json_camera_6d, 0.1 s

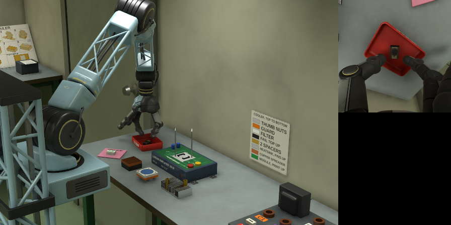R -96 88 2381, 1 95 32, -84 -17 52, 37, tips 0 -31 176, 30 125 157, 0 29 178, -30 124 157. Camera 896, 0 -95 -32
{"arm": {"position": [-0.096, 0.088, 2.381], "rotation": [-0.543, 0.275, -0.793, -0.839, -0.169, 0.517], "gripper": 0.037, "thumb": [0.000, -0.031, 0.176], "index": [0.030, 0.125, 0.157], "middle": [0.000, 0.029, 0.178], "ring": [-0.030, 0.124, 0.157]}}

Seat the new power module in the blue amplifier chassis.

{"arm": {"position": [-0.099, 0.065, 2.370], "rotation": [-0.506, 0.282, -0.815, -0.862, -0.157, 0.481], "gripper": 0.038, "thumb": [0.000, -0.032, 0.176], "index": [0.030, 0.124, 0.157], "middle": [0.000, 0.030, 0.178], "ring": [-0.030, 0.124, 0.157]}}
